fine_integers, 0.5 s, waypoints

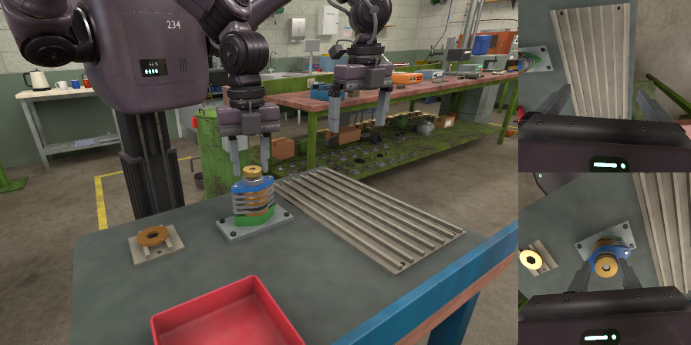R 448 -4 1009, 0 0 -100, 51 86 0, 45. L 544 225 1068, 0 0 -100, 37 93 0, 110. Base. Camera 844 -336 1219, -68 61 -40, 68 73 -4
44832,-410,100922,8362,30246,-13,4515,54401,22484,106818,-5999,-30834,44,11000,0,0,0

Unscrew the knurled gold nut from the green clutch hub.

44848,-489,100880,22086,22361,37,4515,54428,22458,106806,-5998,-30828,40,11000,-14,-6,0
